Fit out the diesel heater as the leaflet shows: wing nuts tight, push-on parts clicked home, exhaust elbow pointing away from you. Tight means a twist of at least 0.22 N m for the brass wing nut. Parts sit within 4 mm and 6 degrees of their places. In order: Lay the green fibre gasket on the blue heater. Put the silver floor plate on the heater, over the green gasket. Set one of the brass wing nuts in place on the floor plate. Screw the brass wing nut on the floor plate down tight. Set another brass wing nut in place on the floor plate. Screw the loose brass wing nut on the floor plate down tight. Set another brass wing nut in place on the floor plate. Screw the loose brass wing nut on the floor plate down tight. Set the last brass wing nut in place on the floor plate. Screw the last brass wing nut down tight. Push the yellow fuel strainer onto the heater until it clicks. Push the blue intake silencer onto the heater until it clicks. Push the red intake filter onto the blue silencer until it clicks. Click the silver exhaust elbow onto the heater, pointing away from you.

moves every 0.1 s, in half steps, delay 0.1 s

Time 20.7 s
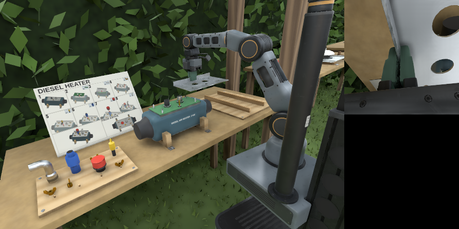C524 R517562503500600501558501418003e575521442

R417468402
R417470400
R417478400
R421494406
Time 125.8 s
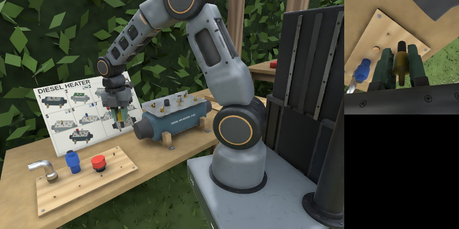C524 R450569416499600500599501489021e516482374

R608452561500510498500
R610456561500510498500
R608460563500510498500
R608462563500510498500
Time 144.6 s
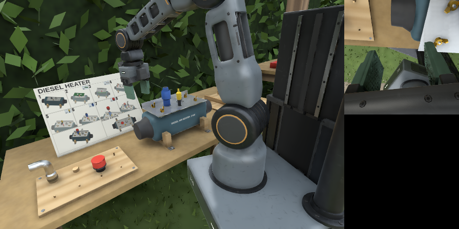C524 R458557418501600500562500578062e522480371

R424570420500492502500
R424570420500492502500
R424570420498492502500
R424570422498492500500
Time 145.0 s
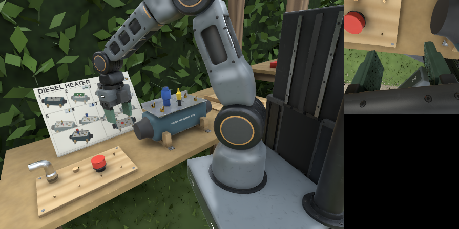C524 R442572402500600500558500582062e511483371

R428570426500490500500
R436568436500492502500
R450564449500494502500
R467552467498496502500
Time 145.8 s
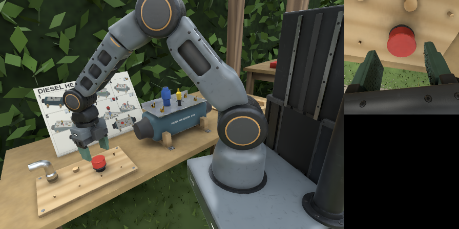C524 R427591386500600500551500586062e494492370

hold
hold
R500508502
R500518502
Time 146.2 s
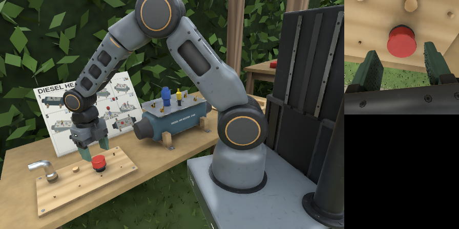C524 R427591386500600500552500586062e493492370

R500534502
R498544500
R498546500
R500540500
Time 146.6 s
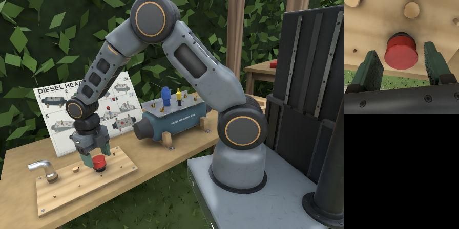C524 R426599386500600499552500586062e489495371

R502526500
R500516500
hold
hold
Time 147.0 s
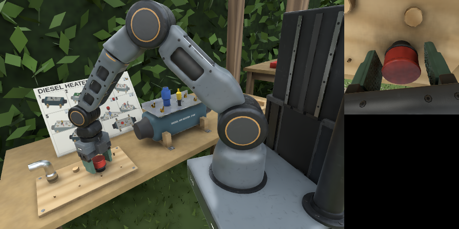C524 R426603386500600500552500586062e487497372

R500498500500500500460
R500500500500500500460
R500500500500500500460
hold
R500500500500500500460
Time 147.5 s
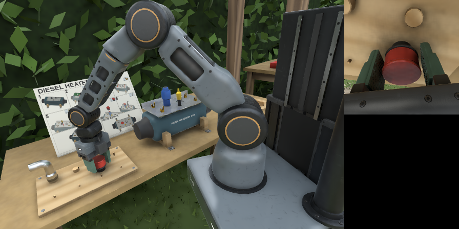C524 R426603386500600500552500586046e487497372

R500500500500500500490
R500500500500500500490
R500500500500500500490
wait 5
R500490500
R502478502
R508458508500502500500
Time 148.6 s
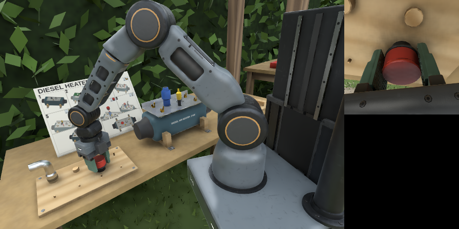C524 R426602386500600500552500586045e488496371

R517442518500506500500
R535430537500512500500
R552426554500514500500
R564426568500516498500
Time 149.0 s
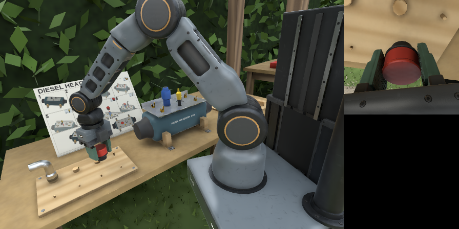C524 R432590391500600500557501582045e499489372

R572428576500518498500
R576430578500518498500
R576428580502518500500
R576430580502518498500
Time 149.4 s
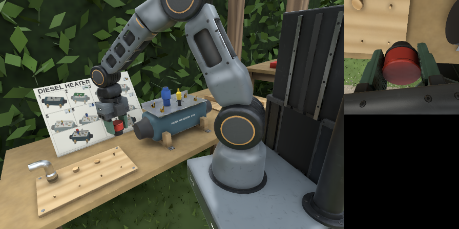C524 R447574407500600499567501575045e514482373

R576430580500518498500
R574430580500518498500
R574428580500518500500
R576430580502518500500
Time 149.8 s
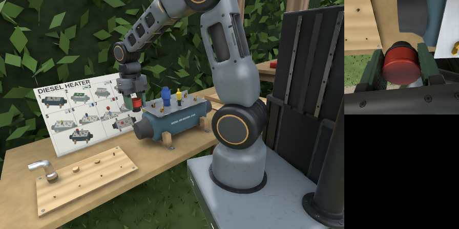C524 R463559423500600499576501565045e524480372

R577432582502518498500
R574440580500518498500
R568454574500516498500
R558480560500514500500
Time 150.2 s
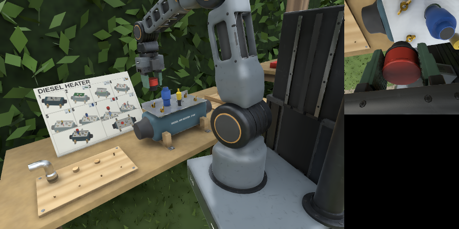C524 R479546440500600499584501555045e528479374

R541504545502510500500
R525516527502506498500
R510518512500504498500
R502512504
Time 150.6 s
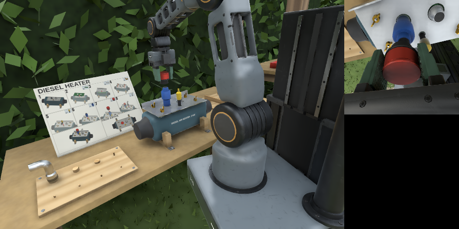C524 R487546448500600500587500549045e528480376

hold
hold
hold
R500502500
R500506498
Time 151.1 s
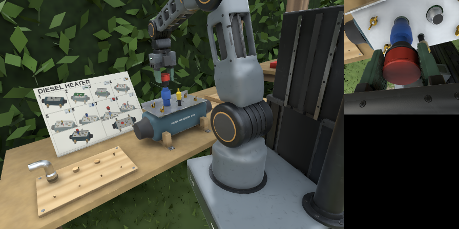C524 R487548448500600500588500548045e528480377

R500510498
R500512498
R500512500
R500512500
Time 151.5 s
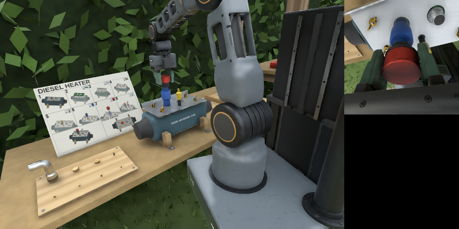C524 R487550448500600500588500548045e528480377

R500512500
R500512500
R500512500
R500512500
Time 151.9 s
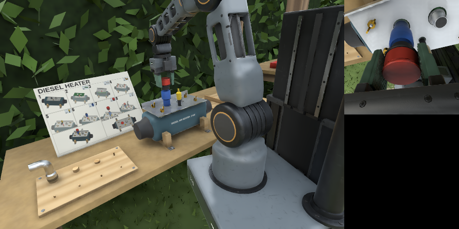C524 R487553448500600499588500548045e527480377

R500510500
R500512500
R500516500500500500500
R500522500
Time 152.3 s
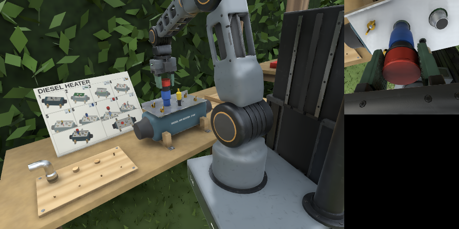C524 R487553448500600500588500548045e527480378

R500526500
R500530500
R500534500
R498502502500500500500
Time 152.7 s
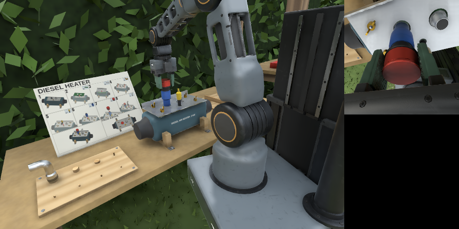C524 R487553448500600500588500548045e527480378

R500502500
hold
hold
hold
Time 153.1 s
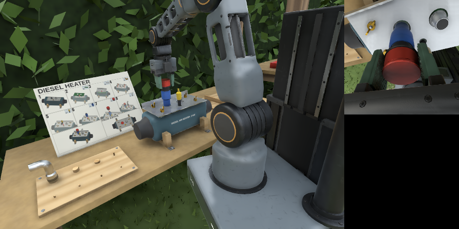C524 R487553448500600500588500548045e527480377

hold
hold
R500500500
R500498500
hold
hold
R500498500500500500512
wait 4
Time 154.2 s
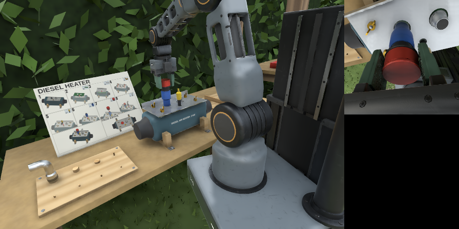C524 R487553448500600500588500548055e527480377

hold
R500496500
R500486500
R500466500500494500500
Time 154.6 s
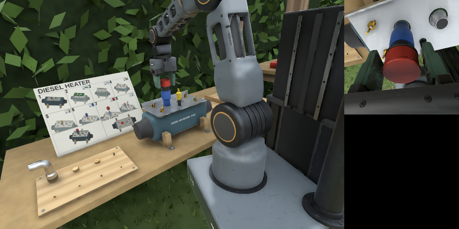C524 R487552448500600500588500548057e527480377

R500442498500488500500
R496420496500478500500
R486406490500470500500
R471412479500466498500
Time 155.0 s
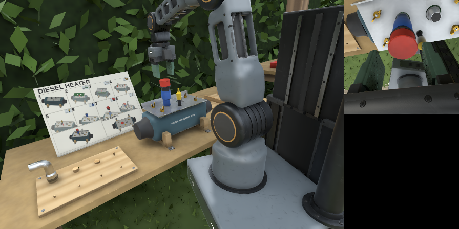C524 R486536447500600500579500561057e529479374

R453434465500466498500
R434468452500464500486
R420500440500462500500
R410524433500460500500
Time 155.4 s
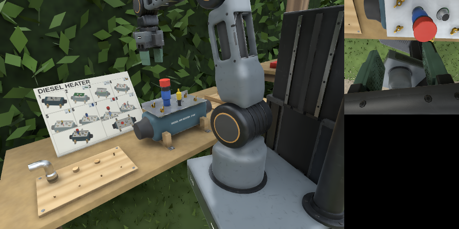C524 R473528437501600500561499579057e527479372

R406542429498458500500
R404554427498458500500
R406560429498458502500
R406560429500456502500
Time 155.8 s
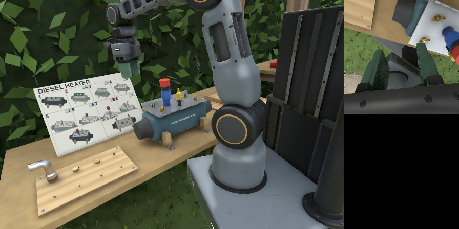C524 R453538422501600500534500594043e520480372

R406560429500456500500
R404560427500456500500
R404562427498456502500
R404560429498456502500
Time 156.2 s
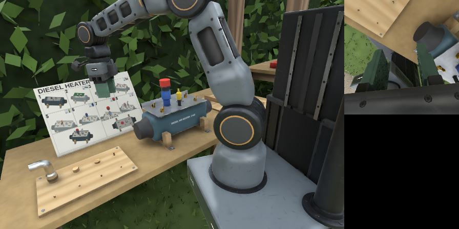C524 R433550407501600500502500600043e508484373

R404562429498456502500
R404562429500456502500
R404560429500456500500
R406560429500458500500
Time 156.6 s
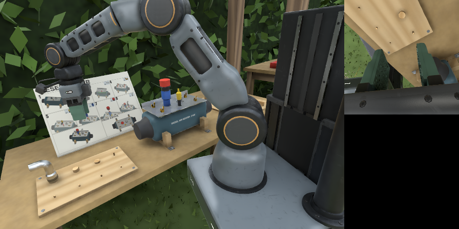C524 R413562392501600500470500595043e492493371

R410562433498460502500
R422562442498462502500
R439558456500468502500
R457550469500476502500
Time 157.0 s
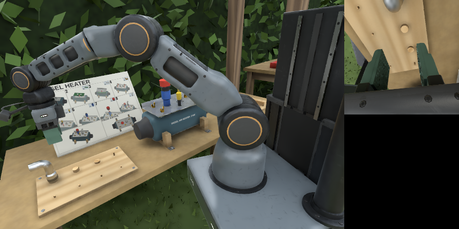C524 R396575380501600500446500584043e478506368

R478534485500484502500
R490520494
R496508498500498500500
hold
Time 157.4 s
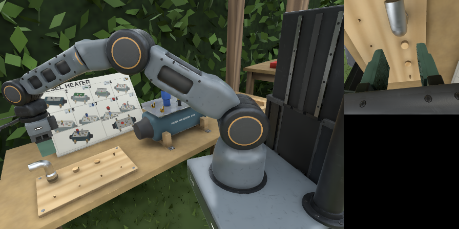C524 R393580378500600500439500580043e474510367

hold
hold
R496504498
R492510494
R488520490500502500500
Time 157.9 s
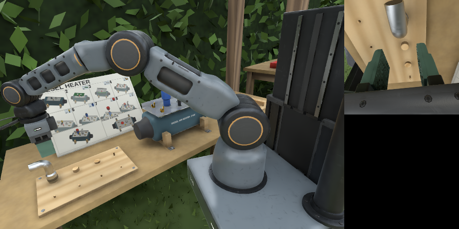C524 R392581377501600500439500580043e474511367

R486530490
R488540492500502502500
R494544496
R498542498
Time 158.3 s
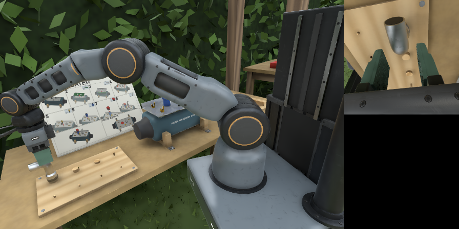C524 R390588376500600500440500580043e471515367

R500534500
R500522500
R500512500
hold
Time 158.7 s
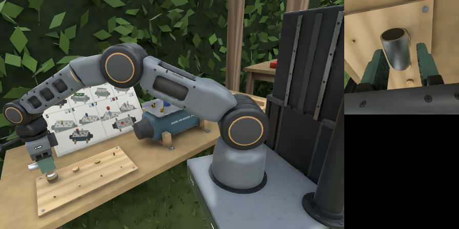C524 R390594376500600500440500580043e470517367

hold
R500500500500500500460
R500500500500500500460
R500500500500500500460
hold
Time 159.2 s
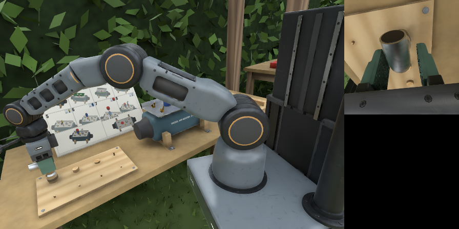C524 R390594375500600500440500580038e470517367

R500500500500500500462
hold
hold
hold
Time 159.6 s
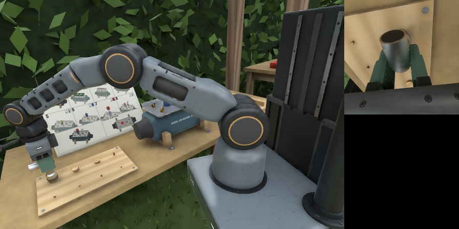C524 R390594375500600500440500580024e470517367

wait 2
R500490500
R502480502500502500500
R506458504500506500500
R512440510500510500500
R531426525500518498500
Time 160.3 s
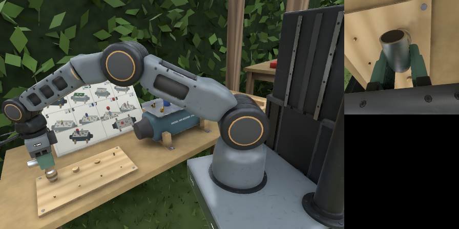C524 R390588376500600500443500582024e472513367

R549422539500524498500
R568426550500528500500
R582434560500530500500
R590440567500532498500
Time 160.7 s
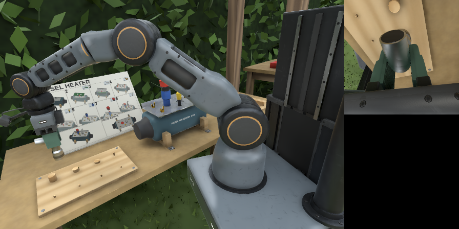C524 R402572385500600500458500591024e485499370

R592442569500532498500
R592444569500532498500
R594446569500532500500
R594446571500532500500
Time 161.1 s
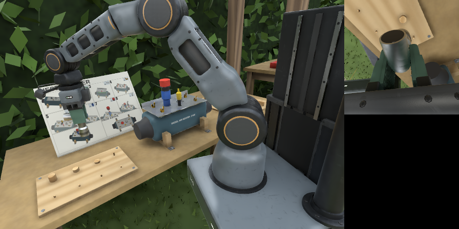C524 R422560399500600500481500598024e501488373

R594446571500532498500
R594446571500534498500
R592446571500534498500
R594444571500532498500
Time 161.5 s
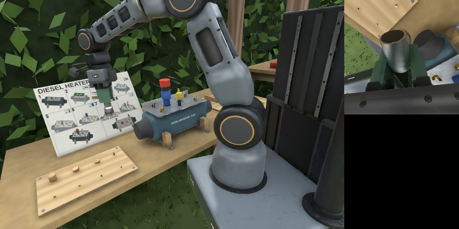C524 R441549414500600500505500600024e515482373

R594446571500532498500
R594446571502532500500
R592446571502532500500
R592446571500532498500
